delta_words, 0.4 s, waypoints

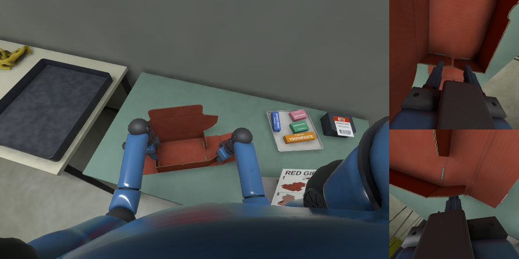R 121 845 307, -26 97 -4, 81 24 53, 0. L -189 819 338, 7 100 0, 13 -1 -99, 51. Base. Head -12 61. Camera 904, 0 87 49, 100 0 0

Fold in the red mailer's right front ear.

R left 75 down 2 away 36 tipnear 5 cw 19 tipright 1 L right 1 down 14 away 3 tipaway 0 open 1 B500500500
